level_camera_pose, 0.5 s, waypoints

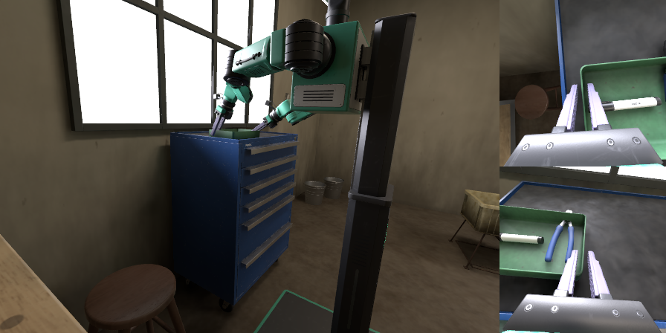R 30 79 1296, -69 57 45, 55 0 84, 19. L -166 85 1142, -39 88 26, 56 1 83, 19. Camera 1071, 1 21 98, 100 -4 0
R507520574431557545555500584019 L458521535461588526556501583019

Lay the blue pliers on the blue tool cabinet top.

R508519574 L459520535
